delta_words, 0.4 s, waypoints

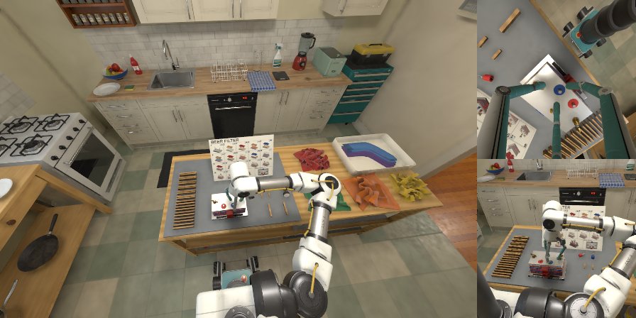R -22 854 345, -8 100 -4, -91 -9 -41, 48, tips 0 -33 200, 25 15 199, -25 15 199. Base. Camera 1002, 0 80 61, 100 0 0

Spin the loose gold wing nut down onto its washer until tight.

R left 1 away 30 ccw 11 close 4t500507499i500500500m500500500
